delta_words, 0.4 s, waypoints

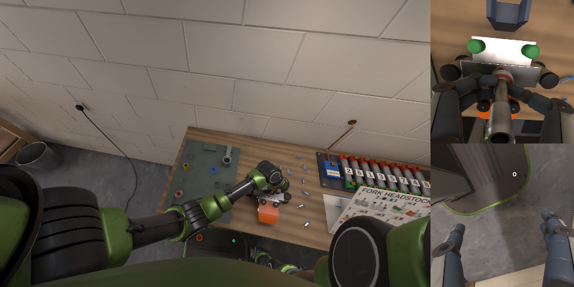R 205 1189 -84, 3 100 8, 37 -9 92, 126, tips 0 -75 146, 12 74 147, -12 74 147. L 281 825 238, 1 100 1, 98 -1 -21, 13, tips 0 15 125, 12 -15 127, -12 -15 127. Base. Camera 1727, 0 84 54, 100 0 0

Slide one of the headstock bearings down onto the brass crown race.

R right 0 tipaway 0t500500500 L left 5 down 29 near 1 tipleft 1 close 2t500499501i500501501m500501501 B500500500
